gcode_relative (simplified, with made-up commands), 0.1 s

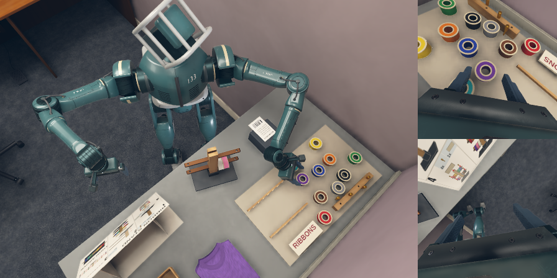R 433 -319 222, 0 0 -100, 0 -100 0, 110. L 536 459 70, 32 63 -71, 88 -48 -3, 69. Base. Camera 821 12 1274, -41 7 -91, 19 98 -1

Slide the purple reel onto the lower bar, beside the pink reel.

T2 G91 G1 X1.7 Y5.1 Z-0.1 A1.6 B-1.5 C-1.5 S69.0
